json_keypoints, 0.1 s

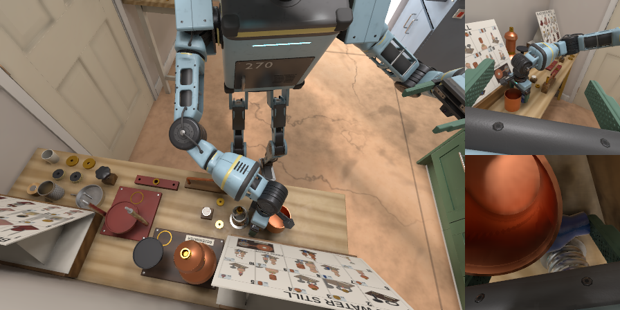R 552 -89 27, 3 -13 -99, 87 -48 9, 101. L 424 299 434, 16 -98 -11, -99 -16 -5, 110. Base. Camera 777 -186 900, -49 3 -87, 7 100 -1
{"right": {"points": [548.7, -72.4, 145.8, 499.5, -59.8, 21.3, 605.4, -117.3, 32.5]}, "left": {"points": [404.6, 416.7, 446.8, 360.1, 288.7, 431.0, 488.3, 309.4, 437.1]}, "base": [0.0, 0.0, 0.000]}

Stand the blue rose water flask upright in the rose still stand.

{"right": {"points": [545.6, -71.2, 148.8, 500.6, -60.8, 24.8, 597.7, -113.7, 35.0]}, "base": [0.1, 0.1, 0.000]}
